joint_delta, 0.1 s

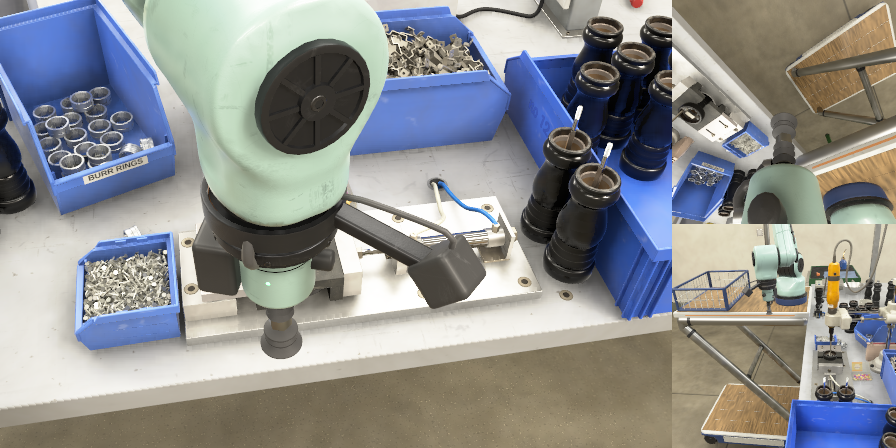R joints 111 18 29 132 -16 33 -138, 225 -462 206, -1 0 -100, -93 36 0, 40. Camera -43 -435 573, 69 -15 -71, -18 -98 3

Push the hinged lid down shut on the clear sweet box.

R500500500500500501500500
